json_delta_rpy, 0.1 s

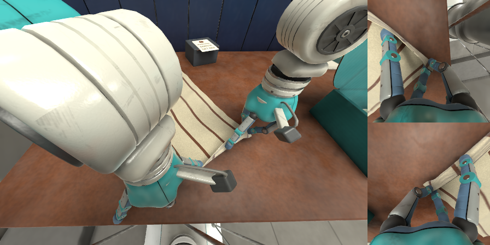R 324 -169 31, -5 -3 -100, 85 53 -6, 0, tips 0 3 121, 76 0 122, 0 10 127, -75 0 122. L 196 37 28, -6 -3 -100, -84 -53 7, 0, tips 0 8 126, 83 0 119, 0 -4 127, -84 0 118. Base. Head 0 52. Camera 151 0 287, 61 0 -79, 0 -100 0

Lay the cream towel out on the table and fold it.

{"right": {"position": {"x": -3.1, "y": -2.0, "z": 0.9}, "thumb": {"thumb_x": 0.0, "thumb_y": -6.5, "thumb_z": 3.0}, "index": {"index_x": 2.9, "index_y": 0.0, "index_z": -1.6}, "middle": {"middle_x": 0.0, "middle_y": 7.0, "middle_z": 4.6}, "ring": {"ring_x": -4.1, "ring_y": 0.0, "ring_z": -2.1}}, "left": {"position": {"x": -2.6, "y": -2.0, "z": 0.9}, "thumb": {"thumb_x": 0.0, "thumb_y": 6.5, "thumb_z": 3.3}, "index": {"index_x": 2.5, "index_y": 0.0, "index_z": -1.8}, "middle": {"middle_x": 0.0, "middle_y": -7.9, "middle_z": 5.5}, "ring": {"ring_x": -1.6, "ring_y": 0.0, "ring_z": -1.7}}}
